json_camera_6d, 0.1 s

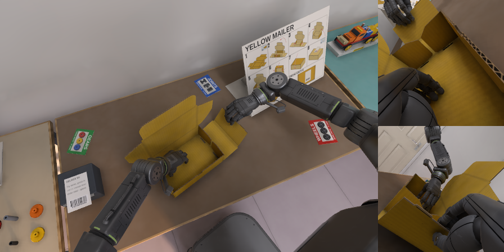R 166 -15 801, -42 61 67, -78 14 -61, 0, tips 13 39 101, 17 48 104, 3 51 104, -11 53 103, -23 56 92. L -40 157 798, 4 47 88, -68 66 -32, 57, tips 12 -4 104, 18 -75 106, 4 -72 105, -11 -74 102, -23 -76 91. Base. Camera 793, -3 -46 -89
{"right": {"position": [0.166, -0.015, 0.801], "rotation": [0.461, 0.782, -0.419, -0.782, 0.136, -0.608], "gripper": 0.000, "thumb": [0.013, 0.039, 0.101], "index": [0.017, 0.048, 0.104], "middle": [0.003, 0.051, 0.104], "ring": [-0.011, 0.053, 0.103], "little": [-0.023, 0.056, 0.092]}, "left": {"position": [-0.040, 0.157, 0.798], "rotation": [0.731, 0.590, -0.343, -0.681, 0.660, -0.317], "gripper": 0.057, "thumb": [0.012, -0.004, 0.104], "index": [0.018, -0.075, 0.106], "middle": [0.004, -0.072, 0.105], "ring": [-0.011, -0.074, 0.102], "little": [-0.023, -0.076, 0.091]}, "base": [0.000, 0.000, 0.000]}

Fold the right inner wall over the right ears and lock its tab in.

{"right": {"position": [0.164, -0.015, 0.799], "rotation": [0.469, 0.774, -0.426, -0.791, 0.152, -0.593], "gripper": 0.000, "thumb": [0.016, 0.058, 0.091], "index": [0.017, 0.037, 0.099], "middle": [0.003, 0.046, 0.102], "ring": [-0.010, 0.050, 0.102], "little": [-0.023, 0.054, 0.091]}, "left": {"position": [-0.040, 0.163, 0.806], "rotation": [0.731, 0.588, -0.346, -0.681, 0.658, -0.321], "gripper": 0.056, "thumb": [0.014, -0.005, 0.105], "index": [0.018, -0.075, 0.105], "middle": [0.004, -0.073, 0.106], "ring": [-0.011, -0.074, 0.102], "little": [-0.024, -0.076, 0.092]}, "base": [0.000, 0.000, 0.000]}
